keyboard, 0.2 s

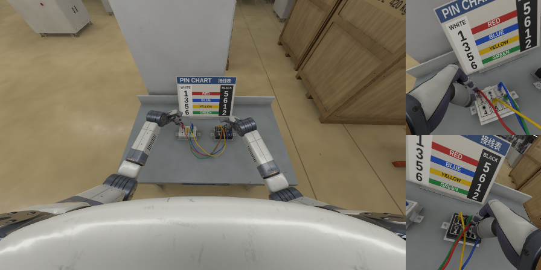R 138 662 464, -28 96 7, 19 -2 98, 0, tips 13 39 125, 17 52 126, 7 44 67, -10 42 59, -21 40 54. L -134 663 505, 33 94 2, 2 1 -100, 0, tips 14 -34 124, 17 -49 125, 6 -44 67, -10 -42 60, -21 -41 54. Base. Head 0 58. Camera 751, 0 85 53, 100 0 0

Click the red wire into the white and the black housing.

R> f4 middle 0 0 1 ring 0 -1 1 little -1 0 1 L> f4 middle 0 0 1 ring 0 0 1
